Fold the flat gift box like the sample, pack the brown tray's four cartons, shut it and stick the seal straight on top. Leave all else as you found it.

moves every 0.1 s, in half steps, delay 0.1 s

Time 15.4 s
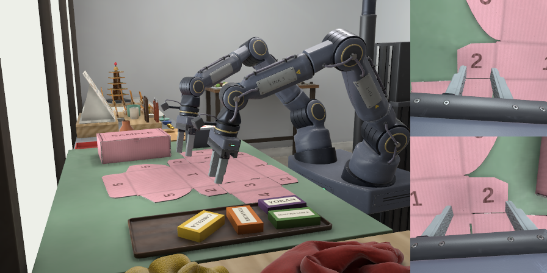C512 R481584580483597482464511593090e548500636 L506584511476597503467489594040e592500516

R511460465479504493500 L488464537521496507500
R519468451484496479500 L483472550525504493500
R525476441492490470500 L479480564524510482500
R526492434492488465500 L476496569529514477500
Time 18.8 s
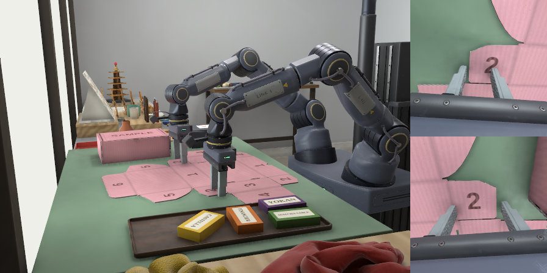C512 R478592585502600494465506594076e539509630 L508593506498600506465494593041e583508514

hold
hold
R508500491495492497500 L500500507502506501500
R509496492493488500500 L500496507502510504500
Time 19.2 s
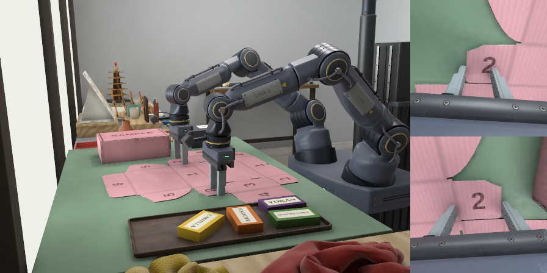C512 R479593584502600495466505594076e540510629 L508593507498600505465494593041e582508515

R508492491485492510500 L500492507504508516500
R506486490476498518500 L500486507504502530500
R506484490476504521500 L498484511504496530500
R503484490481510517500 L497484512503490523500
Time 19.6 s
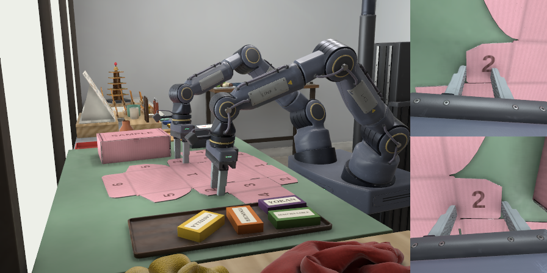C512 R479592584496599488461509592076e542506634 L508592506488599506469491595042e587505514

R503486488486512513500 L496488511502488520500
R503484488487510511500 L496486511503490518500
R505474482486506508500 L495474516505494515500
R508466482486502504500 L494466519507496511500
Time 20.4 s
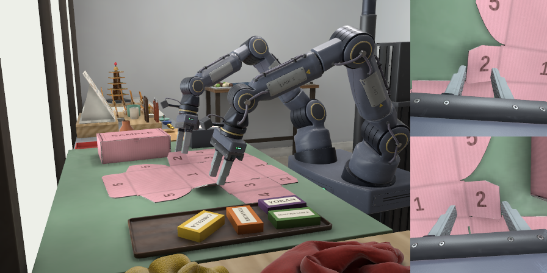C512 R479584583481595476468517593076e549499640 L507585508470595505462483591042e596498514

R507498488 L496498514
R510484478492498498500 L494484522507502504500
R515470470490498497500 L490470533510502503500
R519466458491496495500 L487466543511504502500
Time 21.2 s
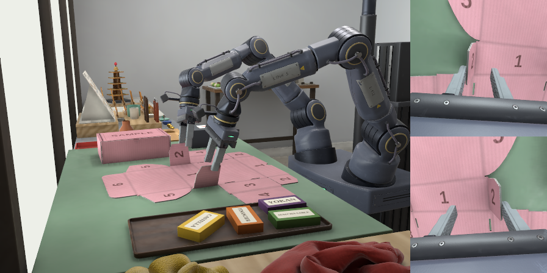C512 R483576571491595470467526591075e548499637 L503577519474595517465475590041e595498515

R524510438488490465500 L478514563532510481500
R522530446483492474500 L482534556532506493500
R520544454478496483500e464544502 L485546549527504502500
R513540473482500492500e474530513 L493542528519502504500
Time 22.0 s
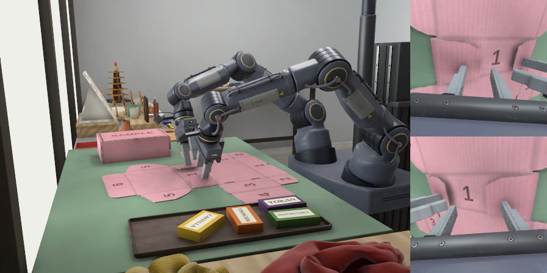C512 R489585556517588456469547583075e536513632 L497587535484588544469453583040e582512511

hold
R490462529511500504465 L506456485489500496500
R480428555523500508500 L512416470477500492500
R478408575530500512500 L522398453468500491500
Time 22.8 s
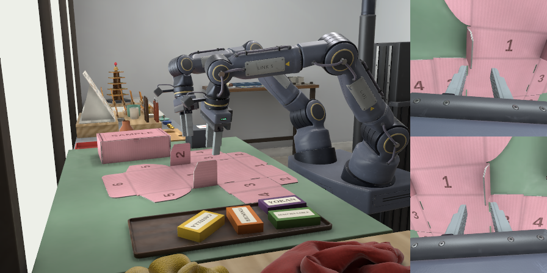C512 R487567577507598481466520592040e545503633 L508567521493598518466480592040e588502518

R574502588515500506500 L613502480483500493500
R582512582513500505500 L614514490487500495500
R584520571510500503500 L608520500490500497500
R587530561 L606530508
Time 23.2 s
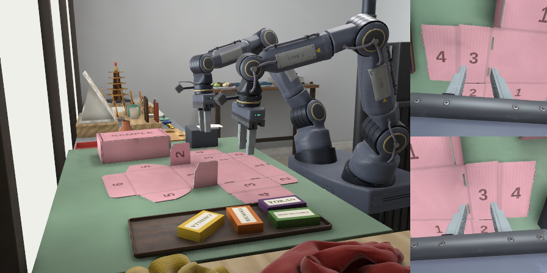C512 R502568595502600491465509593040e559491646 L531568518496600508465491593040e607490518

R592536557503500499500 L607536518
R593542551 L604542523
R586546543 L594546522
R561562530 L567562516
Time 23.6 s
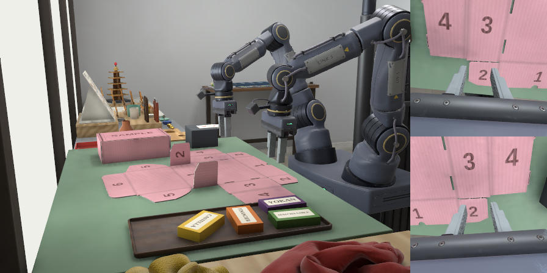C512 R520577606502600493465507593040e572486656 L552576522497600506465493593040e624485518

R532568516 L534570508
R510548506 L511550502
L504516500
hold
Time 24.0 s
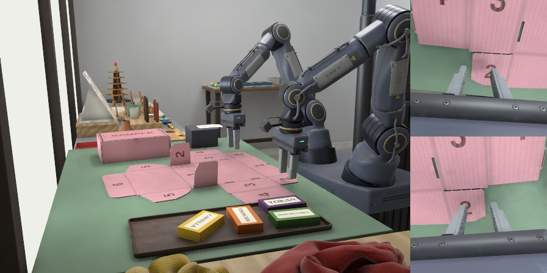C512 R526588609503600493465507593040e573486658 L559588523497600507465493593040e626485518

R503498499
R500502500 L502502501
R502518501 L502518501
R503532502 L501534503
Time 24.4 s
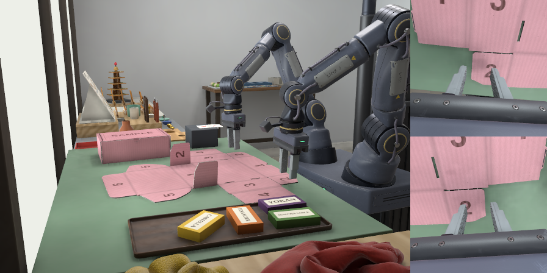C512 R527588609502600493465507593040e573486657 L559588523497600507465493593040e626485518

R504528498 L499528506
R505514491 L497512510
R507504483 L497502517
R510504478 L495502520
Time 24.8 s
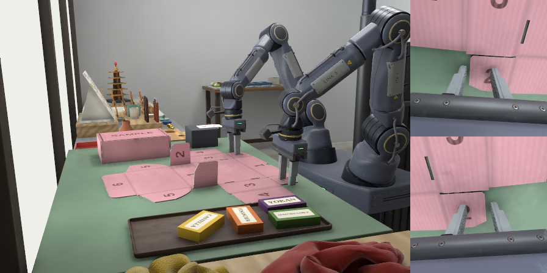C512 R527593609502600494465507594041e571486656 L559593524497600506465493593041e622486517

R508504482 L495502516
hold
hold
R506500490497494498500 L500500507502506501500
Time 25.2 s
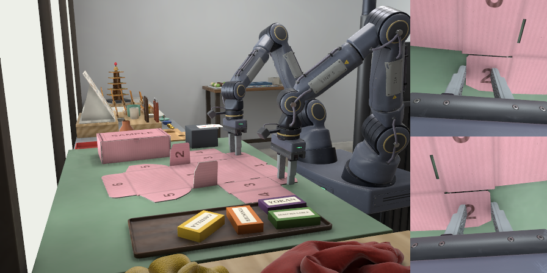C512 R528593608502600495465506594041e570486655 L558593526498600505465494593042e621486518

R508498491496490500500 L500496507502512504500
R507494492485492510500 L500492507504510516500
R505490491476498521500 L498488508505502531500
R506486490476504521500 L499486509504494530500
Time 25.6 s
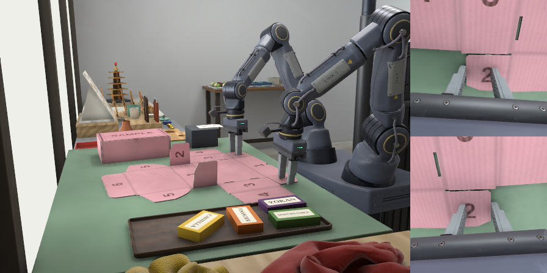C512 R528592607498599490461509592041e572486656 L558592526492599506470492595042e623485518

R504486489483508518500 L497486510502490524500
R503488488486510513500 L494488510502490520500
R503488488486510513500 L494486510503490518500
R505478484486508508500 L494476515505494515500
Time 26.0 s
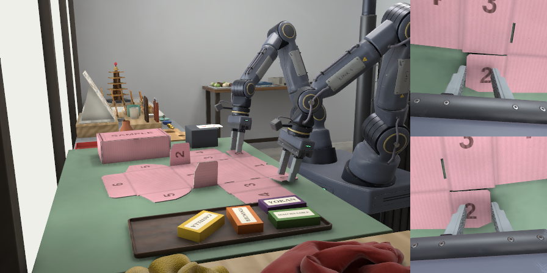C512 R528590607485597481466513593042e580484661 L558590526476597504464487592043e632484518

R507464479486504504500 L493466521507498511500
R511458472487500499500 L490460529511500509500
R515460465488496497500 L489460535512502507500
R518468457490496494500 L487468543511502504500
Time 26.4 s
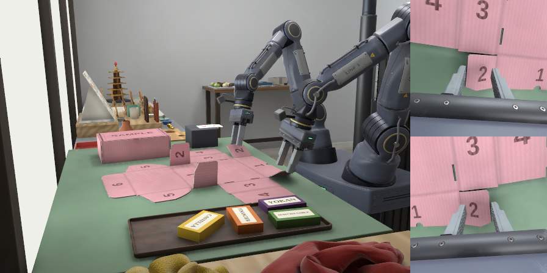C512 R529583604481595475468519593041e585484665 L557583529469595507463481591041e639483519

R515472458493498492500 L485472542510502499500
R521476447495494481500 L482476552516506488500
R526484439495490472500 L479484564521512480500
R526500434492488465500 L477500568528512479500
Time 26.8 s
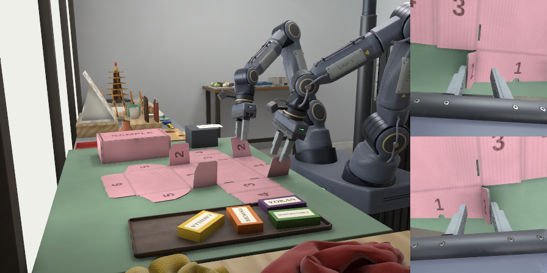C512 R532578594492595470467525591040e584484663 L553578538474595517465475590041e638483519

R524514438488490465500 L479514564532510481500
R521534443481492473500 L482534556531506490500
R519546455478496485500 L485546547527504502500
R513542473483500493500 L492542530519502506500
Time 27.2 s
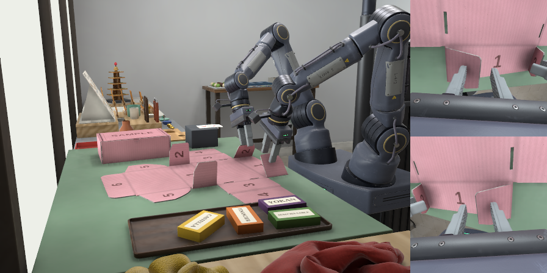C512 R537582582514591462468541585040e572486656 L549582551486592538468460586040e623485518

R507528488490500497500 L497528512
R504514498 L501514503503500502500
hold
hold
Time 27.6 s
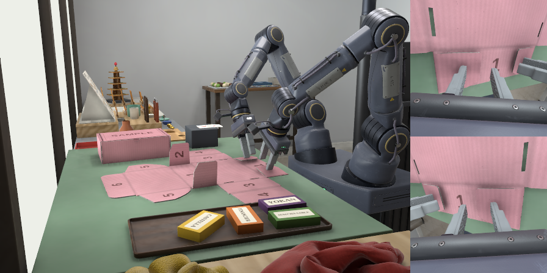C512 R538588579516588456469547583040e566488655 L548588554484588544469453583040e618487516

hold
R495462513510500503500 L504460489489498496500
R487422527521500507500 L508420474479498493500
R481404545528500511500 L516402456471500490500
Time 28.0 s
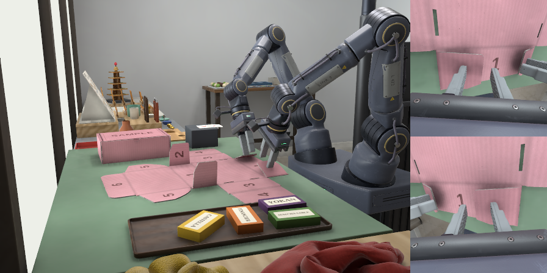C512 R537583581515590460468543585040e568488655 L548582552485591539468458585041e620487516

R475418559531500511500 L521420439469500489500
R458440573529500510500 L516442419472500489500
R444462578525500509500 L509462404475500491500
R434486579521500507500 L501484394479500493500
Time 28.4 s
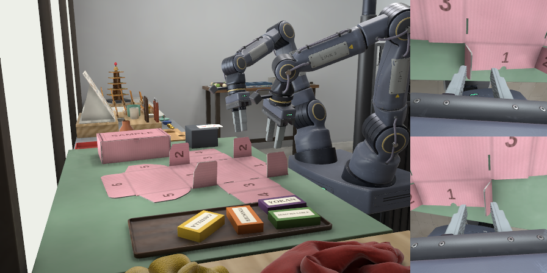C512 R530567594508597479466522591040e577484658 L551567538492598521465478591040e629484520

R427500578518500505500 L496498394482500495500
R422510575513498505500 L492510394487500495500
R421518570511498504500 L485518397489500496500
R420528558507500504500 L477528404492500498500
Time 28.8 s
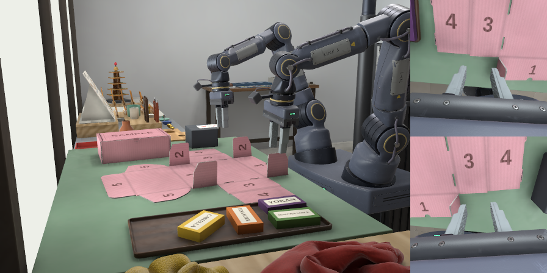C512 R514568609504599490464511593040e574485658 L550568516496599510465490593040e627485518

R417538549505500503500 L467538409494500499500
R420548539 L464548417
R426554532 L465556429
R452564519 L477564452
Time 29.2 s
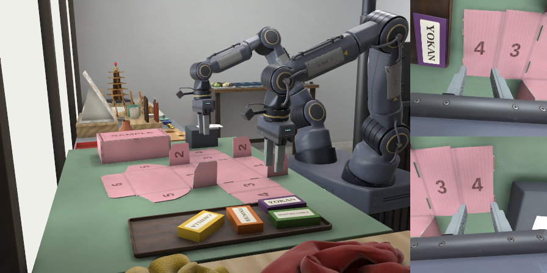C512 R497577619503600493464507593040e563490655 L543576497498600506465493593040e617489514

R478568510 L490566478
R498546503 L500546496
R502516501
hold
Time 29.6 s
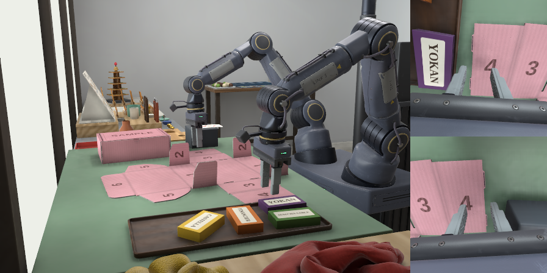C512 R492588621503600493464507593040e555495653 L541588493498600506465493593040e609493510

hold
R501516498 L499518502
R501534498 L499534502
R503532495 L500532504
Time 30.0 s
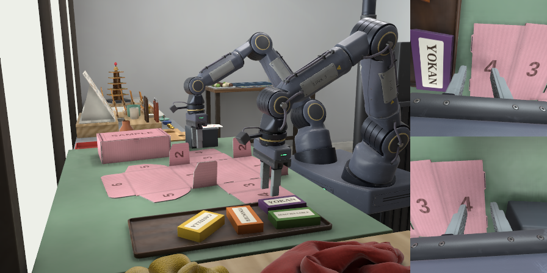C512 R492590621502600493464507593040e555495653 L541590493497600506465493593040e609493510

R505514491 L499512509
R509504484 L497502517
R510504478 L494500519
R508504482 L495500516
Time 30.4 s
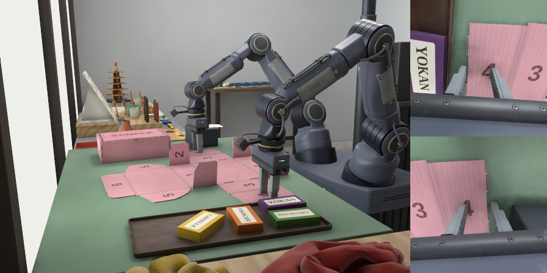C512 R493593619502600494464506593041e554496652 L540593495498600506465494593041e607494510

hold
R506502490 L498500508
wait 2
R506500490497494498500 L499498509503506502500
R507498492496490500500 L500496507502510504500
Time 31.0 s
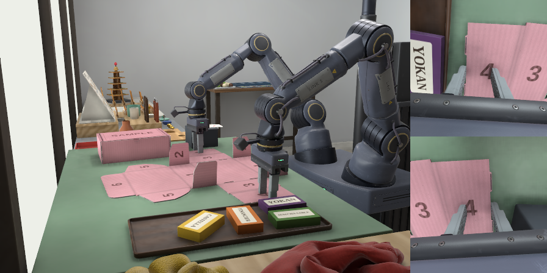C512 R493593619502600495465506593041e554496651 L540593495498600505464495593042e606494510

R507494492487492511500 L500492507504508516500
R506490490476498521500 L499488509504502530500
R504486489476504521500 L498484511504496530500
R504486489482508515500 L496484511503490523500
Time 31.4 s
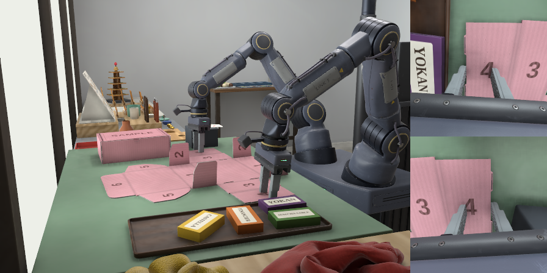C512 R493592618495599488461509591041e557494655 L540592495488599506469491594042e612492510

R503488488486510513500 L494488510501488519500
R505486487487510511500 L494486510502490517500
R507474483487508506500 L493474517505494515500
R508462477486502504500 L493462521509498512500
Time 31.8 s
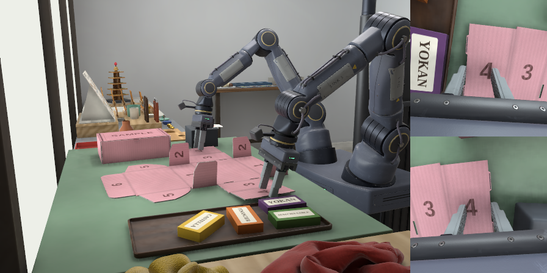C512 R493590618484596479466514593042e563491659 L540589495474597504463487592042e618490511

R512456470487498499500 L492458530509500508500
R515458465488498497500 L489460535510502506500
R517466459491498495500 L488468541511504502500
R518474457495496493500 L486472540508504498500
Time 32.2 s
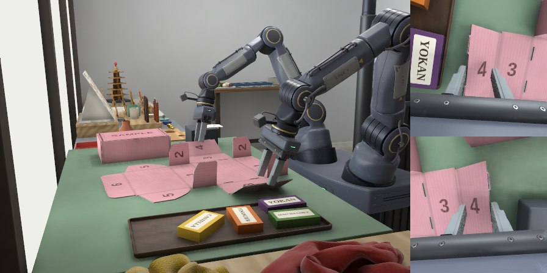C512 R494581615482595474468520593041e567489661 L538581499469595507463481591042e623488512

R516480461506494485500 L487480539506506485500
R514492467515492478500 L491492536503508474500
R509500475518492480500 L492502526500508472500
R507504488518494485500 L497504512497504477500
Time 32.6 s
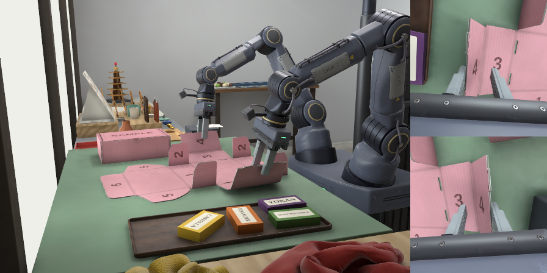C512 R497578608492597477466519592040e564490657 L536578506479597512464481592041e619488513

R506504494519496488500 L500504507494502478500
R505506496518498489460 L500504504493502480460
R503502495513498494500 L500504504494502487500
L500498504
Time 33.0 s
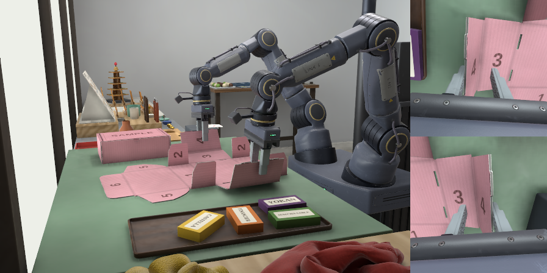C512 R498579606502599490465510593040e559492651 L535579508495599509464490593041e610491514

R504494498502500501500 L501494505498500499500
R504494500502500501500 L501496503498500499500
R503496499 L501498503
hold
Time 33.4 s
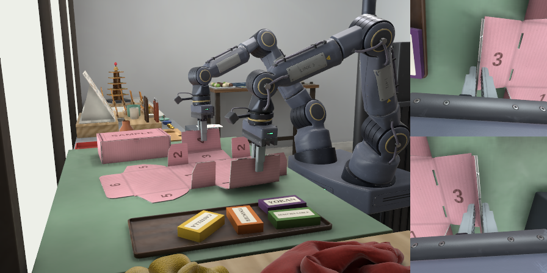C512 R498579606502600493464508593004e558492649 L535579508497600507464493593003e609491515

hold
hold
R507472488506500501500 L497470512494500499500
R512444475511500504500 L492444526489500496500
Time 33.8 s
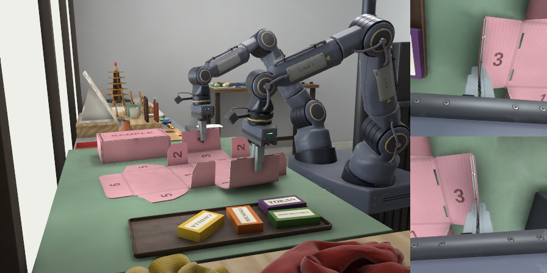C512 R498578605503600493464507593002e558492649 L535578508498600507464493593002e609491515

R517432462513500505500 L487432539486500496500
R520442454513500505500 L485442547487500495500
R523454444513500505500 L479452557489500496500
R524464438511500504500 L478464563489500496500
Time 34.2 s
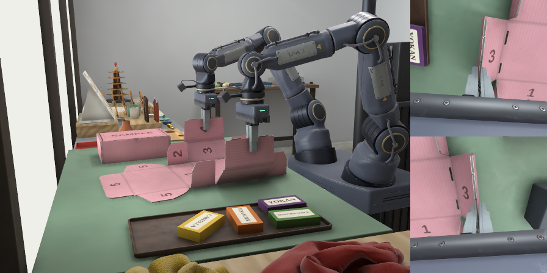C512 R501566597499600504465496594002e561490645 L532566516501600496464504593002e608489520

R524474433510498503500e492506458 L477476568489500496500
R526484434510498503500e490508457 L478484566490500497500
R519494455 L485494547
R509498480500500500538 L495498520500502500538
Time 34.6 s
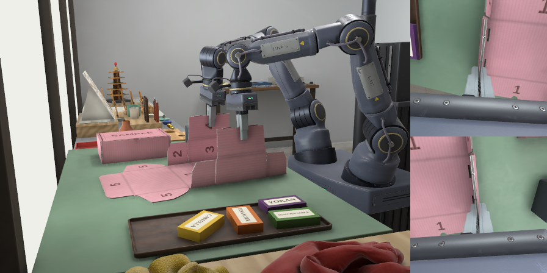C512 R506562584496599512465488593002e561491636 L527561529505599488464513593002e602489527

R495498518494500499500 L507498483505500503500
R488498541490500497500 L516498461509500505500
R483504555487500495500 L521504447513500505500
R483512555484500495500 L524512447515500506500
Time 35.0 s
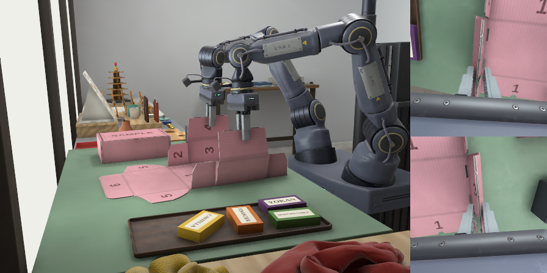C512 R505561588497600508465492593021e561490637 L528561525503600492464509593023e603489526

R482520552484500495500 L520520449517500507500
R485516547487500495510 L520514454515500506510
R486482540 L517474459506500501500
R491442532502500501540 L515430470497504498540
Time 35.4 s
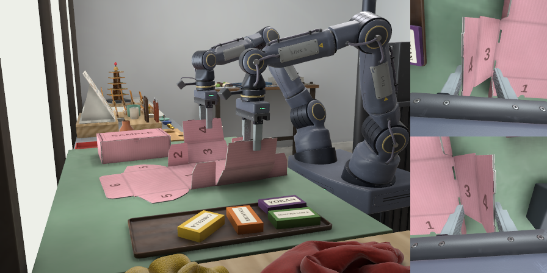C512 R501565599501600498464502593050e561490646 L533564515499600502464497593050e609489520

R499420509505500503540 L515418490496518500540
R508426482503500502536 L517438510499534502540
R520454449 L519464523501548503531
R529484429 L522484531500556504500
